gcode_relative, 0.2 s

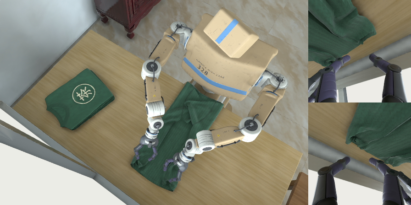R 667 -69 873, 65 14 -75, -48 84 -25, 48, tips 0 -33 146, 0 32 147. L 664 82 872, 64 -14 -75, 48 84 25, 48, tips 0 33 146, 0 -32 147. Base. Camera 818 90 2117, -33 -22 -92, -57 82 1

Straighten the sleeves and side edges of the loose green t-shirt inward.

T1 G91 G1 X2.4 Y1.0 Z-6.4 A2.9 B1.3 C-5.0 S48.4
T1 M100 (index) 0.0 1.4 0.0
T2 G91 G1 X2.6 Y-1.6 Z-6.3 A-3.0 B0.7 C5.6 S48.3
T2 M100 (index) 0.0 -1.5 0.0
